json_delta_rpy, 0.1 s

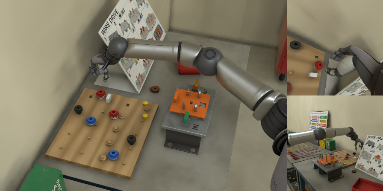R 571 -571 122, 0 0 -100, 63 -78 0, 37, tips 13 14 104, 20 64 105, 5 64 105, -8 34 55. Base. Camera 553 514 1075, -9 -71 -70, -99 12 1

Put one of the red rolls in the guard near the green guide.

{"arm": {"position": {"x": 1.1, "y": 0.4, "z": -12.2}, "rotation": {"roll": -0.4, "pitch": -0.1, "yaw": -0.5}}}
